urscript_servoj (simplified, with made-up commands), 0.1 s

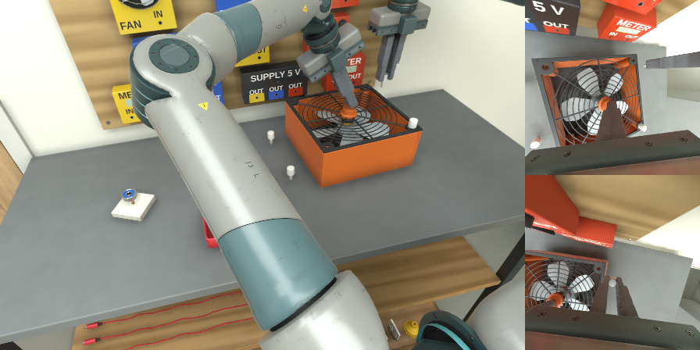R joints 119 16 -110 58 -63 92 -145, 746 -140 142, 7 1 -100, 5 -100 0, 16. L joints 118 23 -105 82 -50 67 -124, 656 -4 137, 3 -46 -89, 4 -88 46, 0. Torso joints 467. Base. Camera 3 355 546, 74 -15 -66, -24 -97 -5
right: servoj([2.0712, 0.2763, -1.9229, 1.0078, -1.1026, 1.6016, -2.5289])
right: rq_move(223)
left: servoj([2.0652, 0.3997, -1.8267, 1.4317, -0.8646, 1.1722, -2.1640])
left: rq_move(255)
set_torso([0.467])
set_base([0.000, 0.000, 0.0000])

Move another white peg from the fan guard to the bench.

right: servoj([2.0236, 0.3832, -1.9435, 1.1894, -1.1520, 1.5017, -2.4704])
right: rq_move(255)
left: servoj([2.0534, 0.3937, -1.8359, 1.4373, -0.8714, 1.1637, -2.1613])
set_torso([0.466])
set_base([0.000, 0.000, 0.0001])
